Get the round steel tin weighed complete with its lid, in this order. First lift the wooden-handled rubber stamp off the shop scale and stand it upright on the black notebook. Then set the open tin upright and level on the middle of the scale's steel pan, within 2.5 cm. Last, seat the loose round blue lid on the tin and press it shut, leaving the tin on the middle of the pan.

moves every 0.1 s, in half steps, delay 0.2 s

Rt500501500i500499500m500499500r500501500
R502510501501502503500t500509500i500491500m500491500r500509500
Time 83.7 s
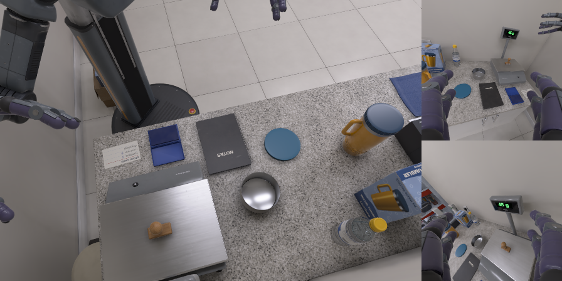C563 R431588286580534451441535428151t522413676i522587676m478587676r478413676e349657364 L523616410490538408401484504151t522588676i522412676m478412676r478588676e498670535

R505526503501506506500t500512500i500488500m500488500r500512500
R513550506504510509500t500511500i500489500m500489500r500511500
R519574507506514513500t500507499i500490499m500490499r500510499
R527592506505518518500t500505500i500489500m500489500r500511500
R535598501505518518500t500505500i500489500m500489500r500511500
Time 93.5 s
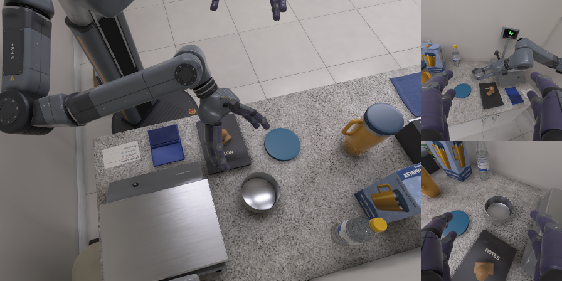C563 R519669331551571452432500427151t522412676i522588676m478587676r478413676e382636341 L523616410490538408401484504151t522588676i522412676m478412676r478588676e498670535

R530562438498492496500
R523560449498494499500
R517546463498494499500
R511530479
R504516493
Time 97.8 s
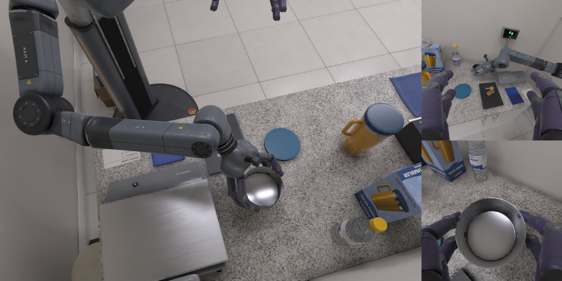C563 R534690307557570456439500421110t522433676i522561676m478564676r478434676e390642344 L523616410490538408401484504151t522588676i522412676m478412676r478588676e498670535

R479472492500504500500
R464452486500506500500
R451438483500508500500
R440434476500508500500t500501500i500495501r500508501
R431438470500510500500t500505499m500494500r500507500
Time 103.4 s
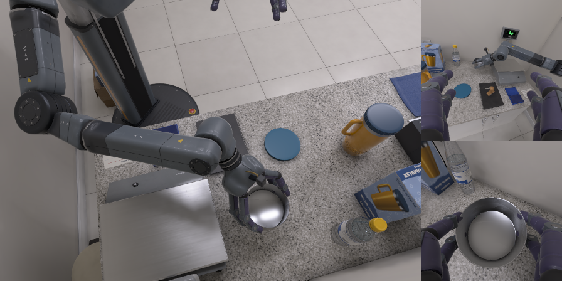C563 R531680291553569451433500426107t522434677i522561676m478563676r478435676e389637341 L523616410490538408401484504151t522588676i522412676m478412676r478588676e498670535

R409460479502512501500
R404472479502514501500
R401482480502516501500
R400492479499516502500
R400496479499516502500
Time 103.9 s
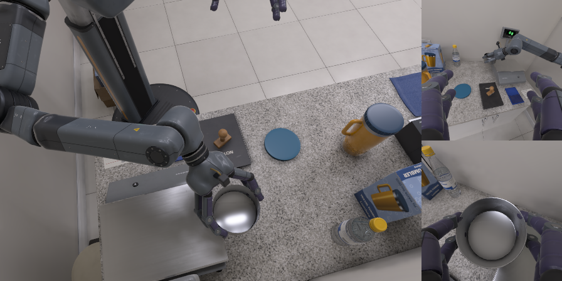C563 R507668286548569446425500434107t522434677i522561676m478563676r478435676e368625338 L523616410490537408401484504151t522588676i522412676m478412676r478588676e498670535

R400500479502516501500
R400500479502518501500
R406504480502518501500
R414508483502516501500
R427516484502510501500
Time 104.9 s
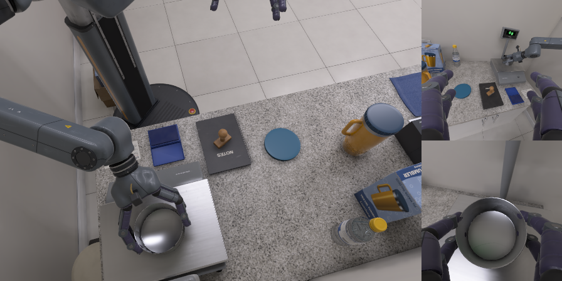C563 R463673276534569437412500452107t522434677i522561676m478563676r478435676e344592344 L523616410490537408401484504151t522588676i522412676m478412676r478588676e498670535

R499508502
hold
hold
hold
Rt500503500i500492500m500491500r500512501
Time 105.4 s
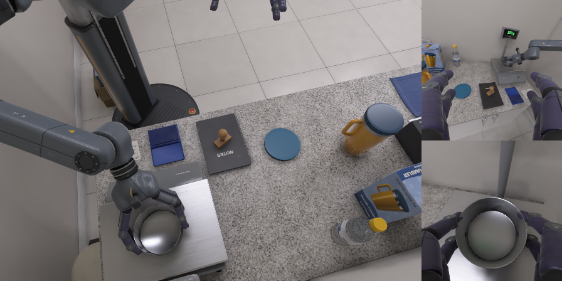C563 R462677276534569436412500453107t522434677i522561676m478563676r478435676e344593344 L523616410490537408401484504151t522588676i522412676m478412676r478588676e498670535

R500500500t500501500i500497500m500497500r500504500
R500498500t500499500i500501500m500501500r500499500
R500492500t500498500i500502500m500502500r500498500
R500478500t500497500i500503500m500503500r500497500
R502460501t500495500i500504500m500504500r500496500
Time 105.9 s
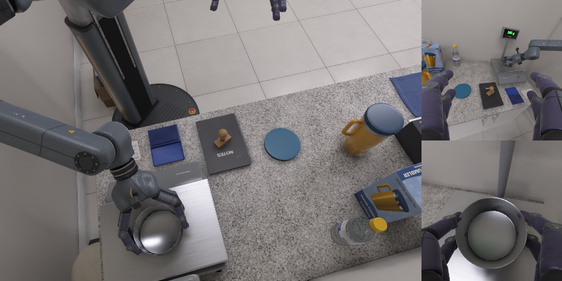C563 R462677276533570437412500453109t522434677i522562676m478564676r478433676e344593344 L523616410490538408401484504151t522588676i522412676m478412676r478588676e498670535

R501436503t500489500i500514500m500512500r500489500
R504416505t500481499i500520500m500519500r500483500
R523414520502498501500t500487500i500519500m500517500r500485500
R544428535504496505500t500493500i500511499
R559452545508490510500t500498499
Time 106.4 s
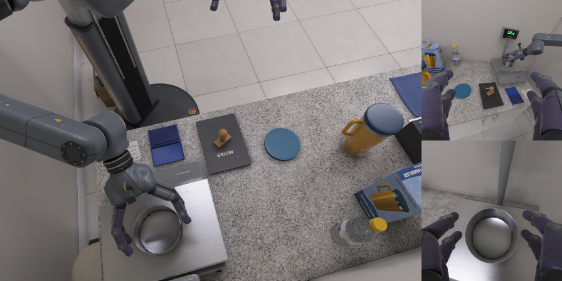C563 R463663276533569436412500453137t522420677i522577677m478578677r478421676e342588345 L523616410490538408401484504151t522588676i522412676m478412676r478588676e498670535

R567472548513484513500t500499500m500501500
R570486550514482516500
R573494554514484516500
R575498557513486513500
R582498562513486513500
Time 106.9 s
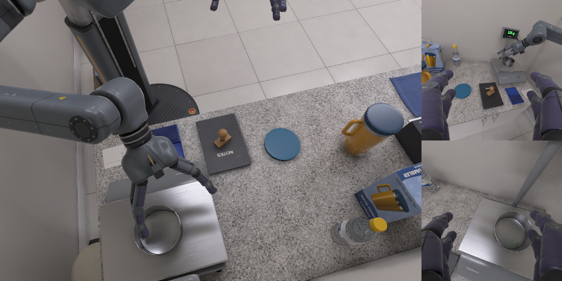C563 R480651290532579448419495442151t522412676i522587676m478588676r478412676e357613339 L523616410490538408401484504151t522588676i522412676m478412676r478588676e498670535

R584498566512484515500
R586498567514484516500
R585500564514484516500
R585506564514482516500
R581516563512482515500
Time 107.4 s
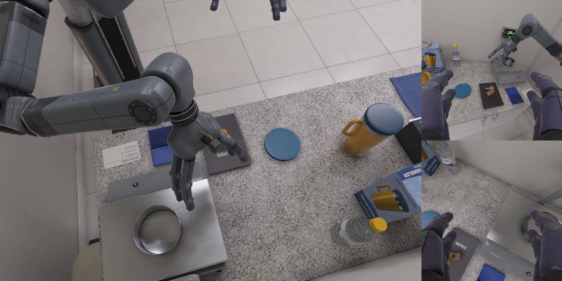C563 R500651306528588462428493431151t522412676i522587676m478588676r478412676e381627337 L523616410490538408401484504151t522588676i522412676m478412676r478588676e498670535

R579524562513484513500
R578534560513484513500
R577544559511486512500
R571554555510488511500
R566562552510488511500
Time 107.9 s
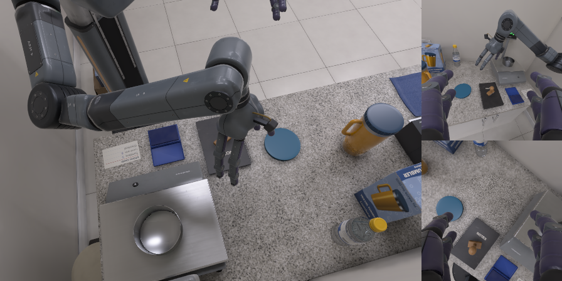C563 R522657324519596478441493420151t522412676i522587676m478588676r478412676e410630342 L523616410490538408401484504151t522588676i522412676m478412676r478588676e498670535

R564566548511488509500
R562570547509488508500
R561572546509488508500e565512547
R560574548509488508500
R559572545509488508500
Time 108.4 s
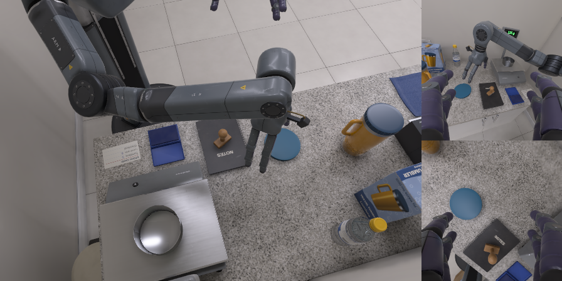C563 R540674338509599489451495413151t522412676i522587676m478588676r478412676e430631352 L523616410490538408401484504151t522588676i522412676m478412676r478588676e498670535

R556566543509488508500
R546556536507490507500
R533542526505494503500
R520524513
R508510503501500498500
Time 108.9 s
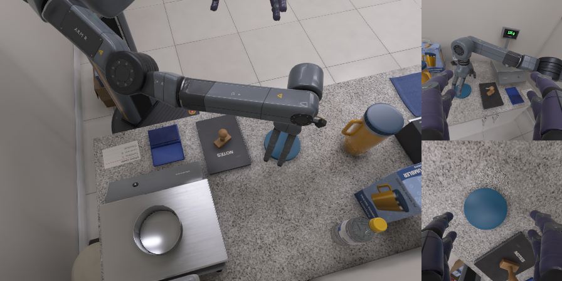C563 R555692351500600499462499408151t522412676i522587676m478588676r478412676e449629367 L523616410490538408401484504151t522588676i522412676m478412676r478588676e498670535

hold
hold
hold
hold
R503512499t500503500i500497500m500496500r500504500
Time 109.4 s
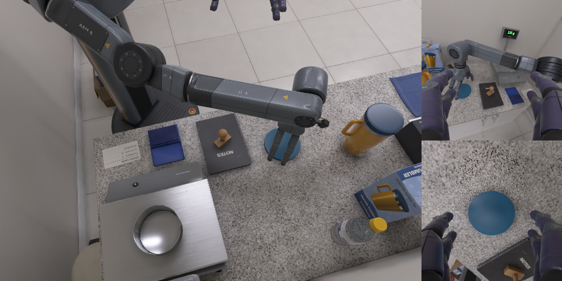C563 R557696353500600500463500407151t522412676i522587676m478588676r478412676e453627371 L523616410490538408401484504151t522588676i522412676m478412676r478588676e498670535

R504524498t500505500i500495500m500495500r500505500
R506536499i500495500r500505500
R508542498t500503500i500495500m500496500r500504500
R506536499t500503500
R504524500t500506500i500494500m500493500r500506500
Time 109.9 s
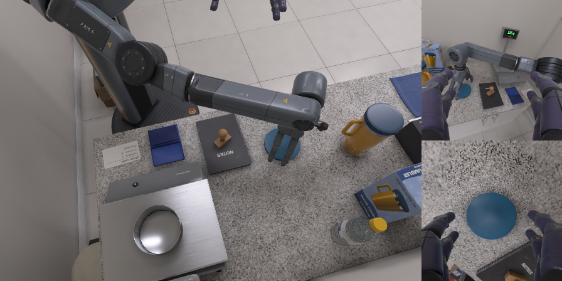C563 R558700352500600500463500407146t522417677i522583676m478583676r478418676e454627373 L523616410490538408401484504151t522588676i522412676m478412676r478588676e498670535

R501518498t500510500i500489500m500490500r500511500
R498516499t500509499i500489499m500490499r500511499
R500510500t500507500i500489500m500490500r500511500
Rt500506500i500495500m500488500r500505500
Rt500507500i500494501m500494501r500506501
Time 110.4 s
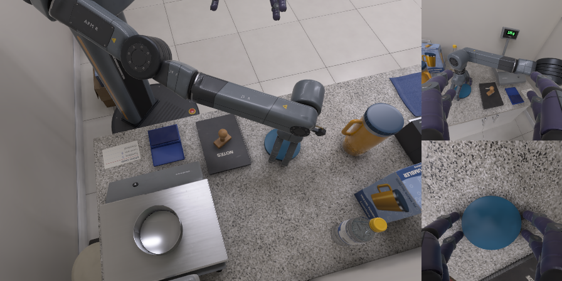C563 R559707352500600500463500407123t522428676i522570675m478572676r478430676e457626376 L522616410490537408401484504151t522588676i522412676m478412676r478588676e498670535

Rt500508499i500498500m500494500r500502500
R500508500t500498500i500493501m500494501r500507501
R500498500t500502501i500484501m500485501r500515501
R500486500t500508502i500477501m500477501r500523501
R500468500t500511501i500480501m500479501r500523501
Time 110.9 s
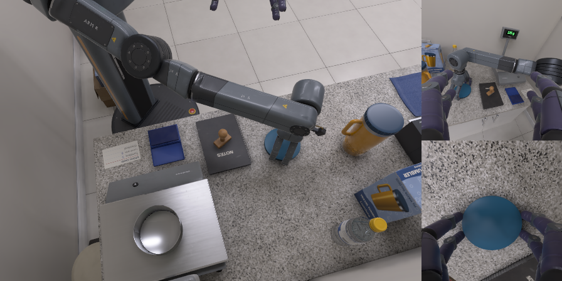C563 R559707352500600500463500407116t522432676i522567676m478568676r478432675e457626376 L522616410490537408401484504151t522588676i522412676m478412676r478588676e498670535

R498454499t500510501i500482501r500524501
R498458499m500481501r500523501
R499470502
R500486500
hold
